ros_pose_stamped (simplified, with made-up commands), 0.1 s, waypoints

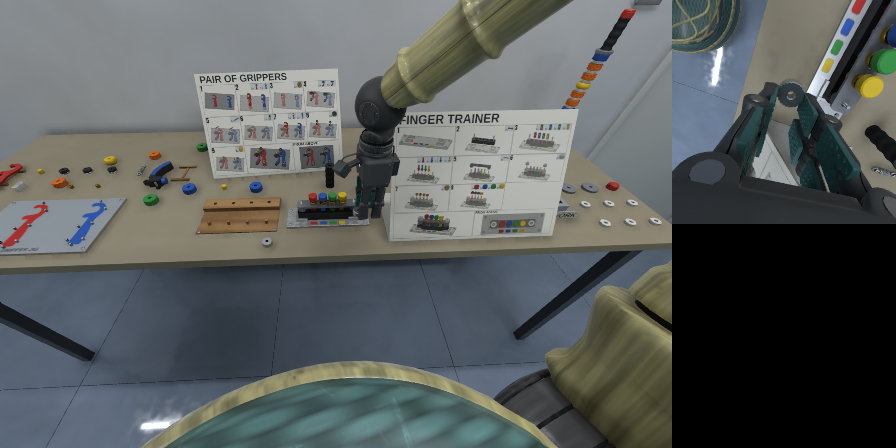R 537 -228 101, 1 0 -100, 99 -16 1, 24. Base. Head -17 46. Camera 126 -24 511, 67 -20 -72, -29 -96 0
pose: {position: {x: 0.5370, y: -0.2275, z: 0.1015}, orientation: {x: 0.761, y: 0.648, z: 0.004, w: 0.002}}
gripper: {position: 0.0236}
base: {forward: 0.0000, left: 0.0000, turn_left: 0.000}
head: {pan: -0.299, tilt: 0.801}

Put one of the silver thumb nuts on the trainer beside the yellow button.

pose: {position: {x: 0.5842, y: -0.2341, z: 0.1106}, orientation: {x: 0.598, y: 0.801, z: 0.005, w: 0.001}}
gripper: {position: 0.0209}
base: {forward: -0.0002, left: 0.0000, turn_left: 0.000}
head: {pan: -0.285, tilt: 0.801}
